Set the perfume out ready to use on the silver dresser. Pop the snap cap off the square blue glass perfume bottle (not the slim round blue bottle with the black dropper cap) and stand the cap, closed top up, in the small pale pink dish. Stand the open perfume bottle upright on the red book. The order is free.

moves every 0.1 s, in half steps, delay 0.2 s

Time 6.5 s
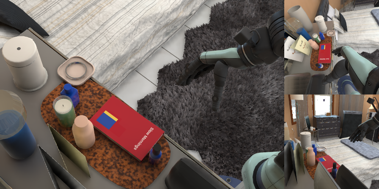C560 R546672352464573442443532575096t515488623i521606624m504606625r487607622l472604602e674657360

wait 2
Ri501500500r500489501l500498501
Ri502500500m501500500r500458494l502476507
Rm502500500r502437467l506446496
Rm502500500r503449447l507439468
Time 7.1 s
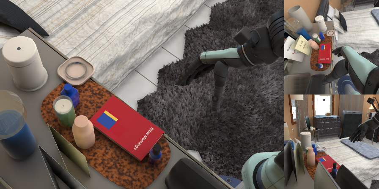C560 R546672352464573442443532575096t515488623i522605624m504606625r487600622l472602603e674657360

Ri501500500r502476456l505461455
Rr501496479l501489465
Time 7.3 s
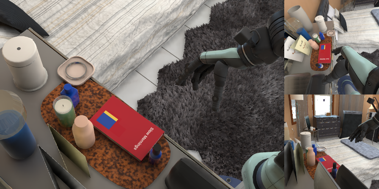C560 R546672352464573442443532575096t515488623i523605624m505606625r488551603l476563606e674657360

Rl500501483
Rt500501500i500499500m500499500r500501495
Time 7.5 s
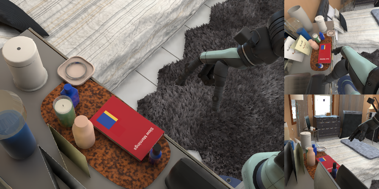C560 R546672352464573442443532575096t515488623i523605624m506606625r490540572l479538570e674657360

R478504510502498501500t500512501i500485501m500488500l501500497
R447510526506494502500i500485501
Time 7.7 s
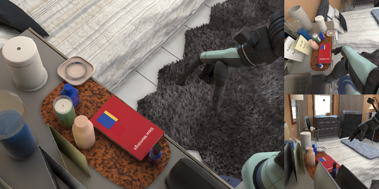C560 R546672352464573442443532575096t515488623i524605624m506606625r490539570l478539563e674657360

R413516544510488503500t500514501i500487500m500488500
R392520553513486503500t500512500i500489500m500488500e405462480
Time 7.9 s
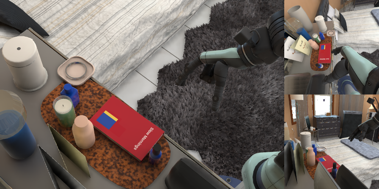C560 R545672353464573442442532575088t515494624i524596626m506600625r490540566l479539560e672656360

R387522556513486506500t500513500i500489500m500488500
R390522553513486506500t500511500i500495500m500488500
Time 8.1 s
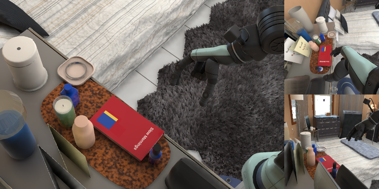C560 R537674357466574443439529574074t515502624i524589625m506593625r490540566l479539560e664652358

R401520550512488505500t500505500i500496500m500495500
R421514541509490505500t500503500m500496500e405476439
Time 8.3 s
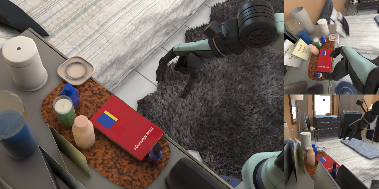C560 R528676362468576444436526572058t515510624i524581625m506585625r490540566l479539560e655649355

R443508530509494505500t500504500i500496500l500500499e432486463
R455504525506496505500t500499500i500499500e458498506
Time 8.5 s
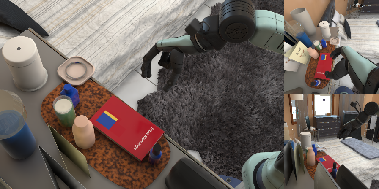C560 R519678366469578445433523570052t515513624i524581625m506581625r490540566l479539560e646647350

R458504522505496504500t500501500e470508548
R455508522505496504500t500499500e472514571
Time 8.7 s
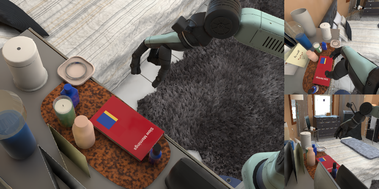C560 R515678368469578446431520569048t515515624i524578625m506579625r490540566l479539560e641646349

R440510528507492504500e460526603
R416516541510490503500e435540623
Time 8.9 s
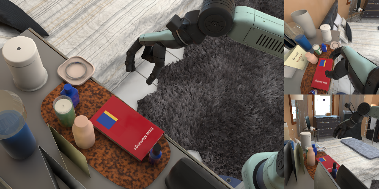C560 R511679370469579447430519568049t515515624i524579625m506579625r490540566l479539559e639647355

R392520553512486505500
R380524558513486506500
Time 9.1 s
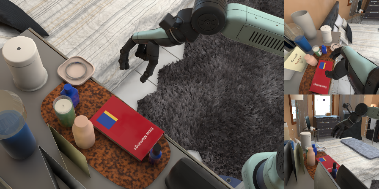C560 R506679372470580448428517567049t515515624i524579625m506579625r490540566l479539559e635650365

R377526559513486506500
R379528557516486506500
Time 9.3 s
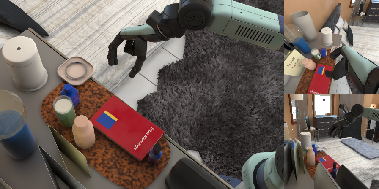C560 R500681376471581449426515565049t515515624i524579625m506579625r490540566l479539559e630653370

R388542536516486506500
R403562507516484506500
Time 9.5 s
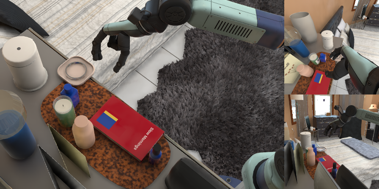C560 R487683382472583451422510562049t515515624i524579625m506579625r490540566l479539559e615661381

R427572481515486507500
R450570469510488506500
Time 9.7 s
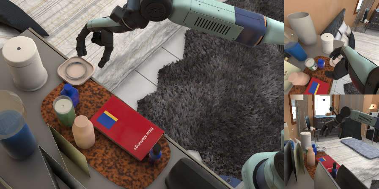C560 R477687386473585454419506558049t515515624i524579625m506579625r490540566l479539559e606665384

R474550472508492506500
R487528481
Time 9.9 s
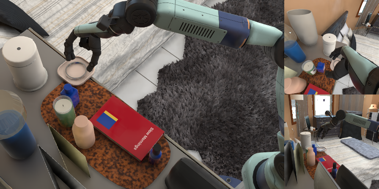C560 R472692384474586455417504555049t515515624i524579625m506579625r490540566l479539559e603667385

hold
R500500500500500500500
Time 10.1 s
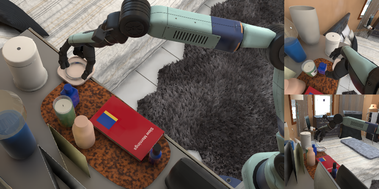C560 R469698381474586457415500553049t515515624i524579625m506579625r490540566l479539559e602668386

hold
hold
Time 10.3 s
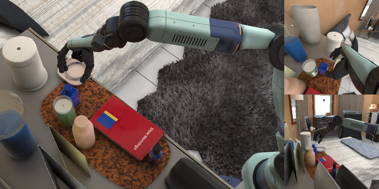C560 R468699381473586457415500552049t515515624i524579625m506579625r490540566l479539559e602668386

R498502499
R489520488
R481540479
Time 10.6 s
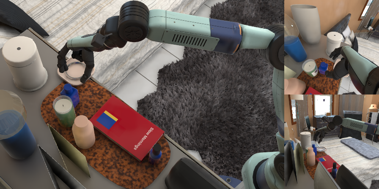C560 R468699381474586457415500552049t515515624i524579625m506579625r490540566l479539559e602668386

R476556472500498500500
R479560475
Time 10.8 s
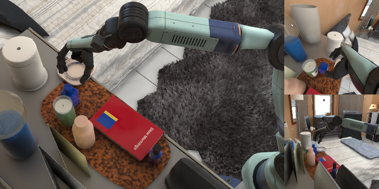C560 R468700380474586457415500552049t515515624i524579625m506579625r490540566l479539559e602668386

R486556480
R492550488
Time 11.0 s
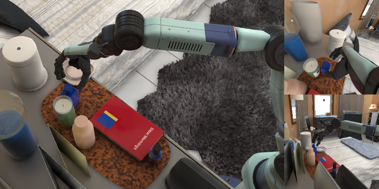C560 R466705378474586457415500552049t515515624i524579625m506579625r490540566l479539559e600669386

R496546492
R497542495
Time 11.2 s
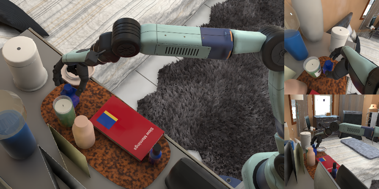C560 R464710376474586457414500552049t515515624i524579625m506579625r490540566l479539559e599670386

R498528496
R498514499
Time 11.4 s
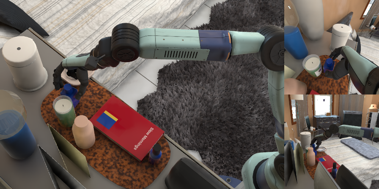C560 R464714375474586457414500552049t515515624i524579625m506579625r490540566l479539559e598671387

hold
hold
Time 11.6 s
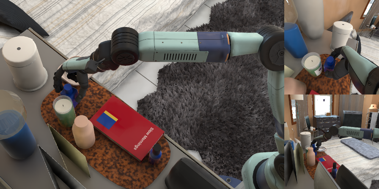C560 R464716375474586457414500552049t515515624i524579625m506579625r490540566l479539559e598671387

Rt500505500i500495500m500495500
hold
Rt500505500i500495500m500495500
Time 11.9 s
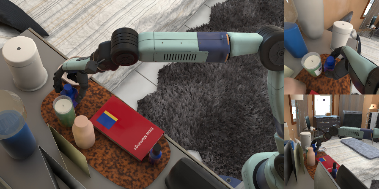C560 R464716375474586457414500552049t515515624i524579625m506579625r490540566l479539559e598671387

Rt500499500i500495500m500495500
Rt500499500i500495500m500495500
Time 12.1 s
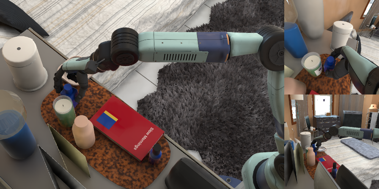C560 R464716375474586457414500552043t515517625i524575625m506575625r490540566l479539559e598671387

Ri500495500m500495500
Ri500495500m500495500
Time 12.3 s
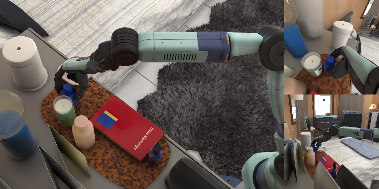C560 R464716375474586457414500552039t515518625i524572625m506572625r490540566l479539559e598671387

Ri500495500m500494500
Ri500497500m500500499
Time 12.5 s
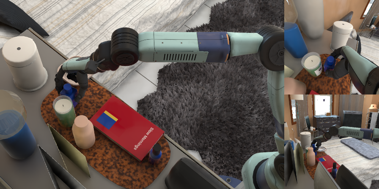C560 R464716375474586457414500552037t515517625i524570626m506570626r490540566l479539559e598671387

Rt500510499i500497499m500497499
Rt501519497i499495498m500495497r500500497l500500498
